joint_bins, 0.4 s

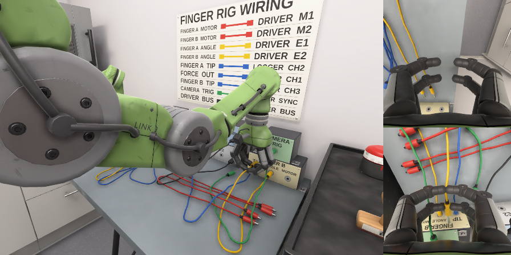R joints 2 15 39 54 128 138 43, 585 -213 66, 0 0 -100, 12 99 0, 0, tips 19 -8 130, 18 4 130, -18 11 128, -18 -11 129. L joints 16 -17 64 62 125 142 18, 465 310 60, 0 0 -100, 1 100 0, 21, tips 18 18 131, 18 -19 130, -18 -18 131, -18 18 131. Torso joints 726. Base. Camera 86 -402 370, 73 61 -32, 65 -76 1

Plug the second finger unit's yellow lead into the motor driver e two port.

99 117 159 125 98 165 118 0 128 129 128 128 128 128 128 128 128 128 129 127 128 128 127 128 128 128 128 43 128 128 128 128 128 128 128 128 128 128 128 128 128 128 128 128
